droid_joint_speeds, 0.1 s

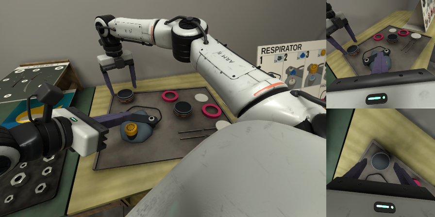R joints 103 24 -108 44 -73 90 -154, 625 -270 72, 0 0 -100, -13 -99 0, 102. L joints 51 12 -51 118 58 -69 5, 398 -159 132, 20 -84 -50, -97 -23 0, 0. Torso joints 338. Base. Head -44 43. Camera 130 -57 412, 53 -51 -68, -69 -72 0

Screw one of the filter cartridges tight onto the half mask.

[-0.11, 0.02, -0.01, 0.04, -0.04, -0.12, 0.02, 0.20, 0.00, 0.00, 0.00, 0.01, 0.00, 0.00, 0.00, 1.00, 0.000, 0.000, 0.000, 0.00, 0.00, 0.00]
